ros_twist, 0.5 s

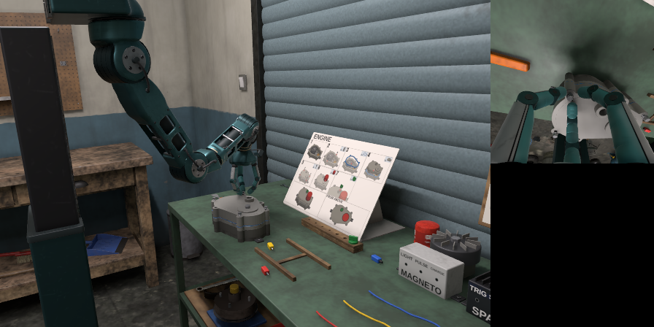R 485 193 101, -4 -7 -100, -21 -98 7, 23, tips 0 -20 152, 17 10 152, -17 10 153. Base. Camera -109 -996 520, 44 87 -24, 89 -46 -5

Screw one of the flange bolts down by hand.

twist: {linear: {x: 0.000, y: 0.000, z: 0.047}, angular: {x: 0.00, y: 0.00, z: 0.00}}
gripper: {position: 0.023}
thumb: {thumb_x: 0.000, thumb_y: 0.000, thumb_z: 0.000}
index: {index_x: 0.000, index_y: 0.000, index_z: 0.000}
middle: {middle_x: 0.000, middle_y: 0.000, middle_z: 0.000}
cmd_vel: {linear: {x: 0.000, y: 0.000}, angular: {z: 0.000}}
